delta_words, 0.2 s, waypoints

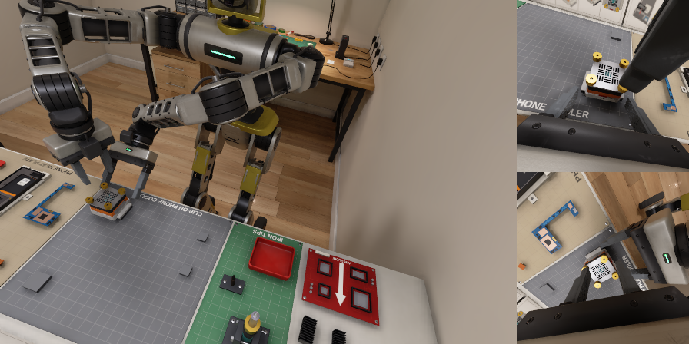R -333 463 415, 0 100 0, 57 0 82, 46. L -303 539 430, -21 61 -76, -96 0 27, 85. Base. Camera 571, 9 70 71, 99 -13 0

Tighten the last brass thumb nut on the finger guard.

R up 39 near 18 tipaway 0 open 24 L right 4 up 15 away 13 tipaway 0 B500500500
